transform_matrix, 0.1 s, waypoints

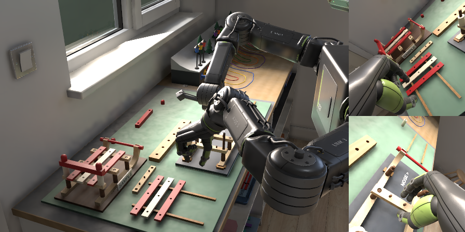R 402 -196 85, 1 -1 -100, -27 -96 1, 25, tips 15 27 125, 24 66 126, 6 66 125, -10 41 63, -22 40 57. L 441 121 185, 0 0 -100, -91 42 0, 17, tips 15 -25 124, 15 -69 125, 6 -44 74, -10 -40 66, -21 -39 59. Base. Camera 367 988 763, 13 -88 -46, -99 -13 -2
right matrix: 0.963 -0.269 0.007 0.402 -0.269 -0.963 -0.007 -0.196 0.008 0.005 -1.000 0.085; gripper: 0.025; thumb: 0.015 0.027 0.125; index: 0.024 0.066 0.126; middle: 0.006 0.066 0.125; ring: -0.010 0.041 0.063; little: -0.022 0.040 0.057
left matrix: -0.419 -0.908 -0.001 0.441 -0.908 0.419 -0.003 0.121 0.003 -0.001 -1.000 0.185; gripper: 0.017; thumb: 0.015 -0.025 0.124; index: 0.015 -0.069 0.125; middle: 0.006 -0.044 0.074; ring: -0.010 -0.040 0.066; little: -0.021 -0.039 0.059
base: 0.000 0.000 0.000

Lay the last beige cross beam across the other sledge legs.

right matrix: 0.965 -0.261 -0.002 0.402 -0.261 -0.965 0.001 -0.196 -0.002 0.000 -1.000 0.132; gripper: 0.024; ring: -0.010 0.041 0.064; little: -0.022 0.040 0.058
left matrix: -0.425 -0.905 0.001 0.441 -0.905 0.425 -0.001 0.122 0.001 -0.001 -1.000 0.185; index: 0.015 -0.068 0.125
